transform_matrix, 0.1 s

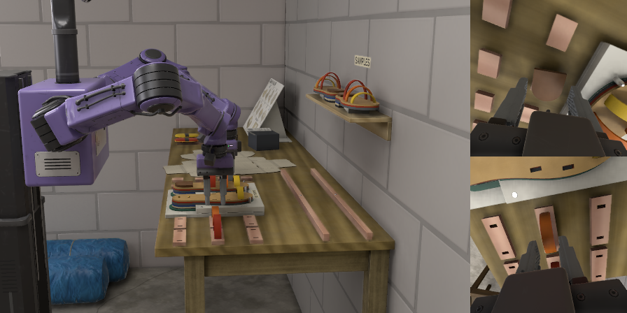R 437 -100 71, 0 0 -100, 100 -1 0, 30. L 496 272 45, 0 0 -100, 17 -99 0, 60. Base. Camera 358 -1601 520, 9 97 -21, 100 -9 0
right matrix: 0.008 1.000 0.002 0.437 1.000 -0.008 0.001 -0.100 0.001 0.002 -1.000 0.071; gripper: 0.030
left matrix: 0.986 0.167 -0.001 0.496 0.167 -0.986 0.001 0.272 -0.001 -0.001 -1.000 0.045; gripper: 0.060
base: 0.000 0.000 0.000

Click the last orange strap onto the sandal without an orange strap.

right matrix: 0.017 1.000 0.002 0.437 1.000 -0.017 0.001 -0.100 0.001 0.002 -1.000 0.063
